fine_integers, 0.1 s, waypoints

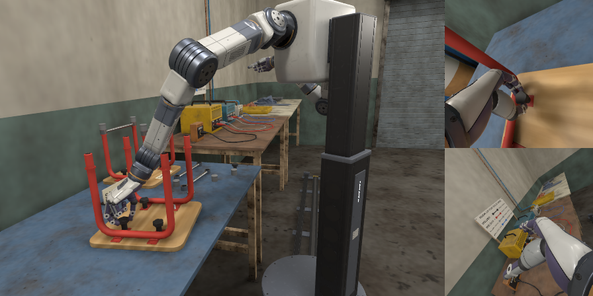R 570 -231 1261, 85 46 -25, 50 -86 11, 96, tips 15 -12 123, 21 106 124, 4 106 125, -13 107 122, -28 104 102. L 250 707 782, -1 0 -100, -29 -96 1, 25, tips 16 -27 124, 23 -68 125, 6 -66 125, -10 -40 57, -21 -40 52. Base. Camera -559 958 1201, 74 -62 -25, -65 -76 -4
56975,-23088,126075,-22066,-6909,-17654,9600,1494,-1205,12306,2112,10567,12423,395,10635,12532,-1255,10670,12162,-2811,10439,10221,24982,70726,78207,31029,-4556,-130,2485,1570,-2693,12357,2346,-6771,12497,561,-6585,12481,-976,-4036,5747,-2147,-4011,5235,0,0,0

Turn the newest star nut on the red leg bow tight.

57006,-23179,126042,-22069,-6892,-17649,9600,1492,-1200,12307,2112,10562,12425,393,10631,12533,-1256,10666,12164,-2811,10436,10223,25045,70641,78297,30981,-4820,-102,3122,1566,-2152,12366,2307,-7107,12498,557,-6937,12484,-988,-4009,5786,-2081,-3925,5316,7,-17,-1
